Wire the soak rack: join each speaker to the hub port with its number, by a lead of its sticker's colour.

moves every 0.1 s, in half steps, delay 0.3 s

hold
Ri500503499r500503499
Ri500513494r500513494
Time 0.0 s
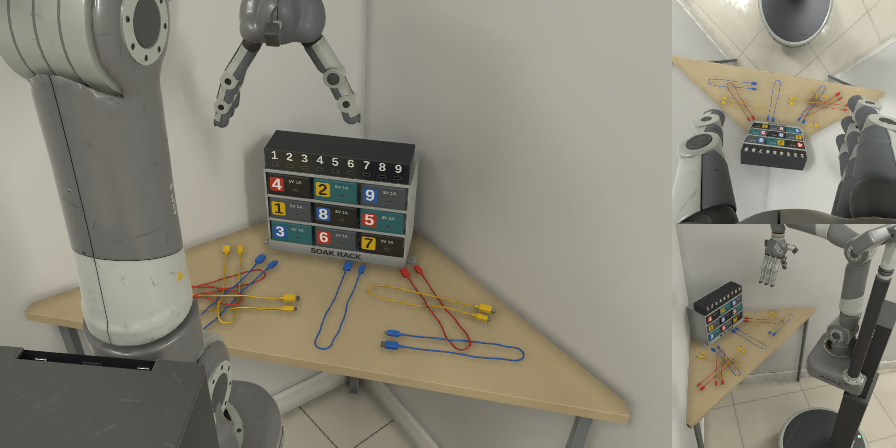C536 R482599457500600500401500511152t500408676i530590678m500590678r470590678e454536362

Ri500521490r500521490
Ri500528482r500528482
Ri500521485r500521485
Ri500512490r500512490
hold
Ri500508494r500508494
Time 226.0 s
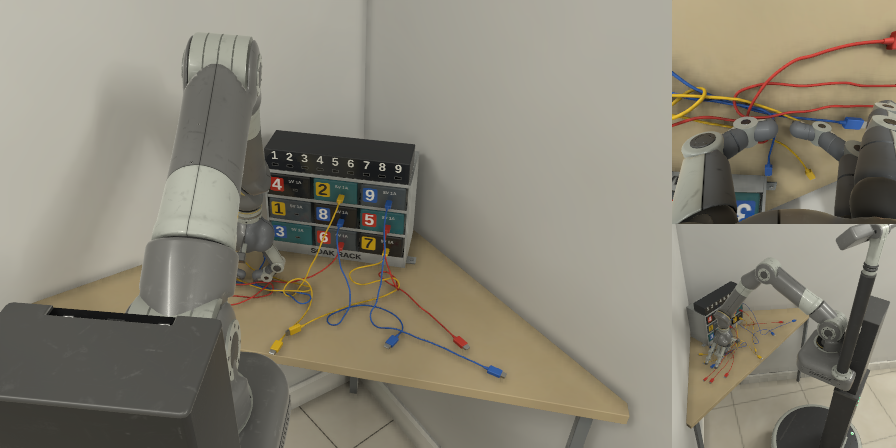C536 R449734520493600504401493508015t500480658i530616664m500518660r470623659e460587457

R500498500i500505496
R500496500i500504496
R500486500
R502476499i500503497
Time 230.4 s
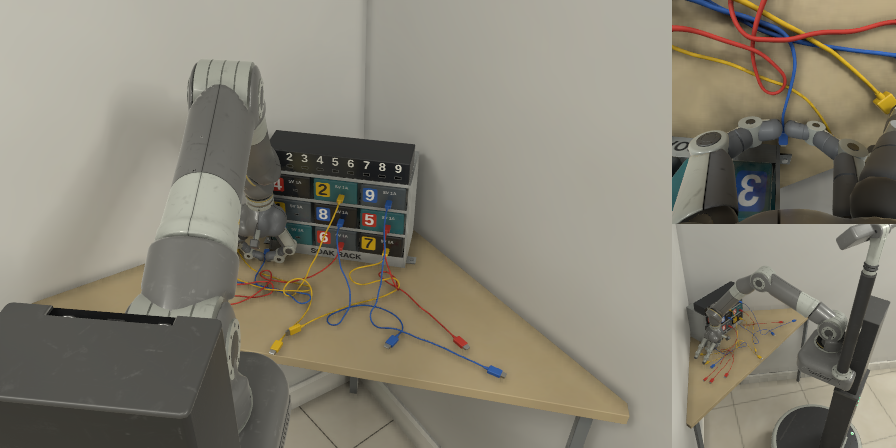C536 R456737541498599512401496511000t500486658i530627654m500509660r470624657e459598463

R499502489497496504500i500493506r500494505
R499500485496490500500i500493506r500496503
R499500485494486497500t500503499i500492506m500495498r500498501
R498502488492488493500i500492506r500498501
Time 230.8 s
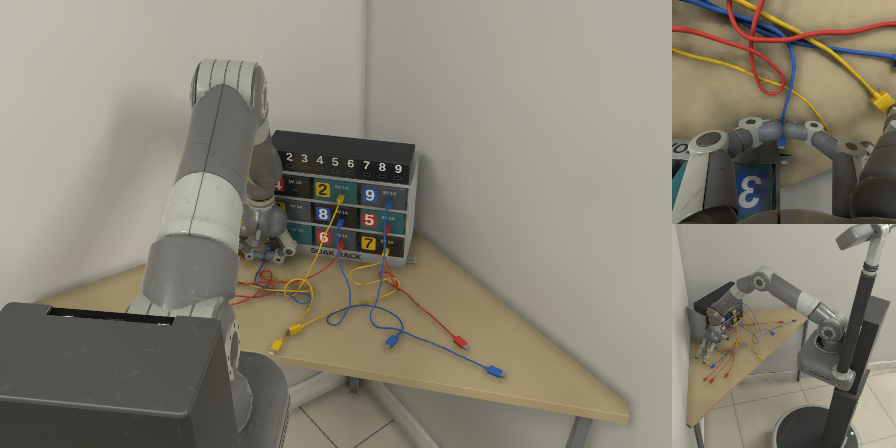C536 R456737540496599512401494511000t500486657i530625657m500508659r470614666e461598463

R501504493494492492500i500492506
R503504496494496492500i500492506
Rt500504498i500492505r500501499
R500508496497500495500i500492505m500495497
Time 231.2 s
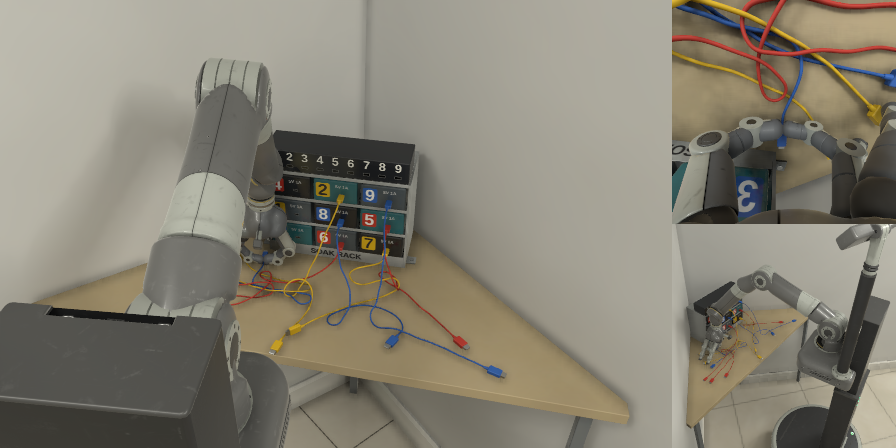C536 R455737537496600507400495503000t500487657i530619661m500508660r470607671e461598463

Ri500492505
Ri500492505
hold
R503508496i500492505
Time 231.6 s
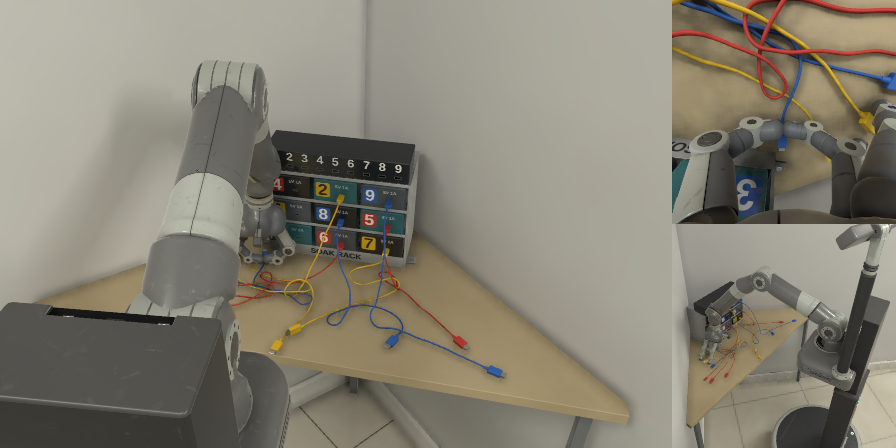C536 R455737537497600505400496503000t500487657i530612666m500508660r470608670e460599463

hold
R503500496t500508495i500494504m500487492r500504497
R504488495500502496500t500510494i500495503m500484490r500506496
R509470491501508497500i500497502r500507495
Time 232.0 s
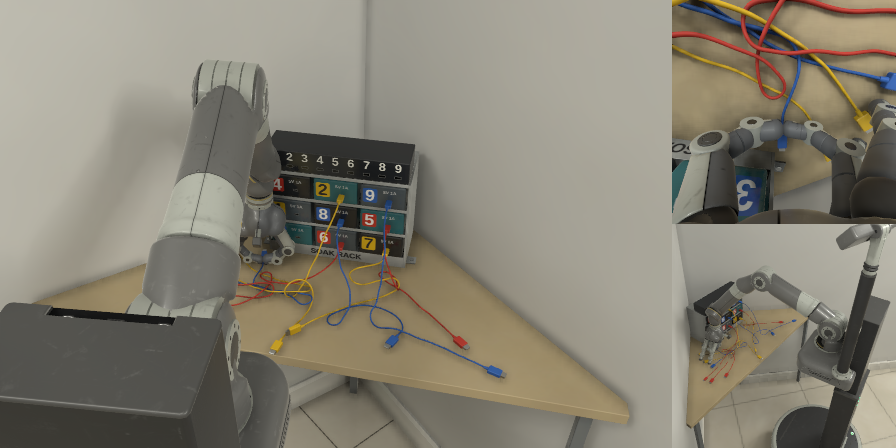C536 R455737537496600505400496503000t500487657i530610668m500508660r470607671e461599463

R516448487504512500500t500511494m500483489r500508494
R535446477507518501500i500498501m500482488r500504497
R561462465508522502500i500494503m500483489r500502499
R567486469508520502500t500512493i500493504m500481488r500501500
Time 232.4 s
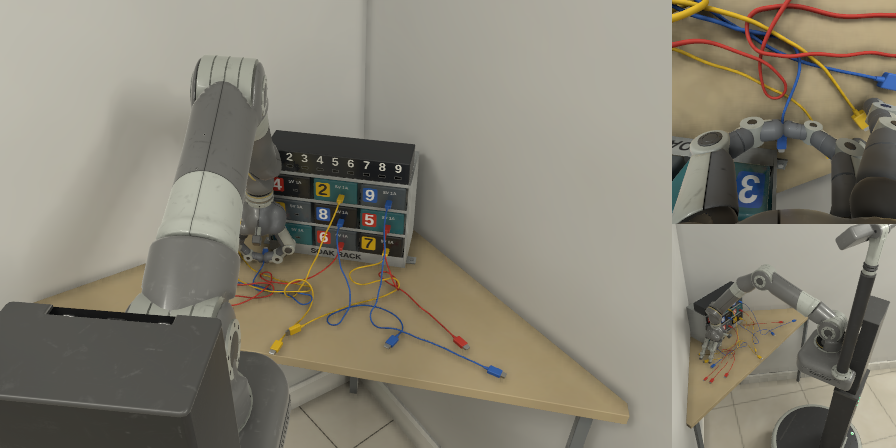C536 R456734536497600506400496505000t500488657i530606670m500507660r470608670e461595462

R559506482508512502500t500511494i500494504m500483489r500500499
R538512500505506502500i500494503r500498501
R520508516
R509502520
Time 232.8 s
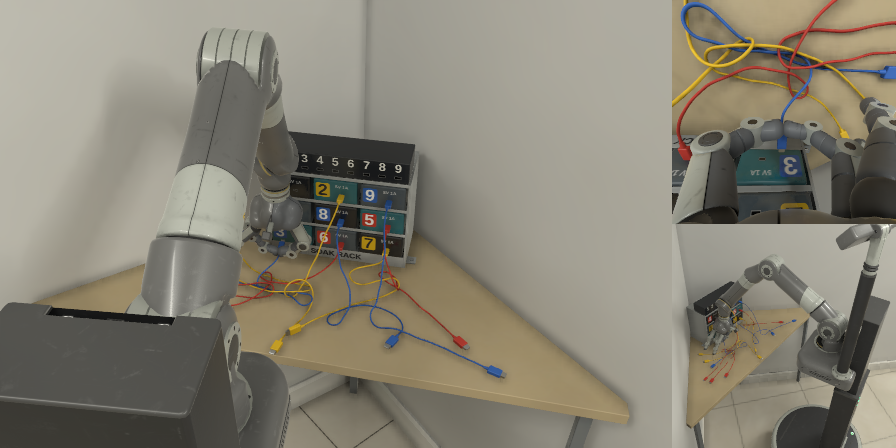C536 R468726530496599513402494521000t500488658i530600673m500507660r470610669e469584455

R504500512
hold
hold
hold
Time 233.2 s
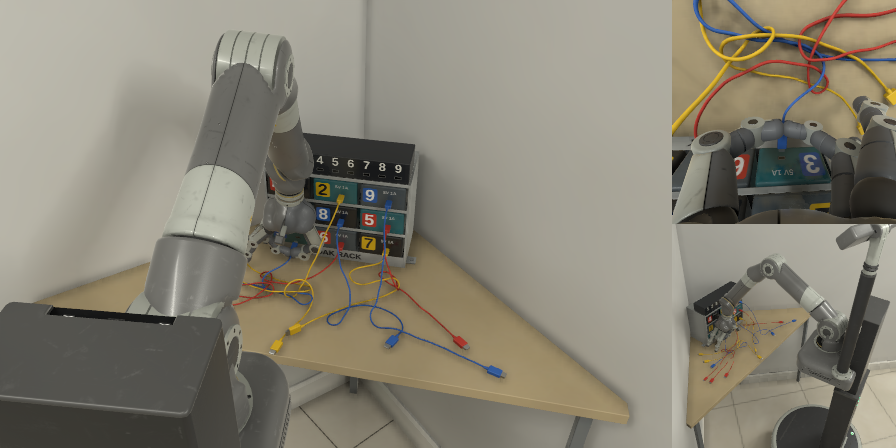C536 R472727532496599515403493522000t500488658i530595676m500508660r470603673e471586456

R502502508501498497500
R504502516500496496500
R503502514
R501500511
